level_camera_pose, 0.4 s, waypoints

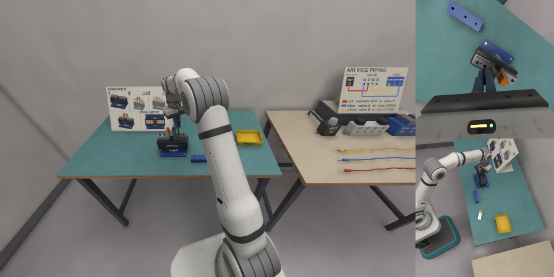R -162 484 654, 0 100 1, -81 0 -58, 4. Base. Head -17 41. Camera 669, 0 66 75, 100 0 0
R460621414500600501419500442004 B500500500 E500500

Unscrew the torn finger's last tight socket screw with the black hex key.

R460621414499600501494501400000
